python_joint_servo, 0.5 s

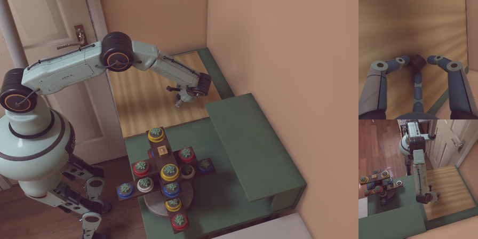R joints -3 60 65 38 69 -72, 558 173 32, -25 56 -79, 62 72 31, 44, tips 0 -30 146, 26 15 147, -26 15 147. Torso joints 292. Base. Camera 473 -899 1130, 4 65 -76, 99 -11 -4
arm.servo_j([-0.049, 1.049, 1.134, 0.658, 1.202, -1.260])
arm.gripper.move(0.044)
arm.move_thumb(0.000, -0.030, 0.146)
arm.move_index(0.026, 0.015, 0.147)
arm.move_middle(-0.026, 0.015, 0.147)
torso.move(0.292)
base.move(0.000, 0.000, 0.000)

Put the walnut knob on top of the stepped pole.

arm.servo_j([-0.060, 1.080, 1.071, 0.628, 1.251, -1.270])
arm.move_index(0.026, 0.016, 0.147)
